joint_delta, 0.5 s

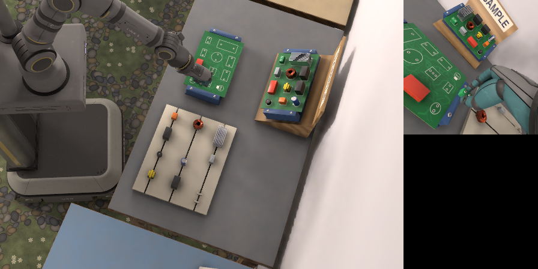R joints -27 25 -36 108 9 16 12, 548 -60 80, 0 0 -100, 92 -39 0, 2, tips 13 29 104, 14 50 105, 6 38 53. Torso joints 497. Base. Camera 437 -818 1687, 6 34 -94, 100 -6 4

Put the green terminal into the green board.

R265625394386499592703498t501508498i501492498m500499501 B500500500
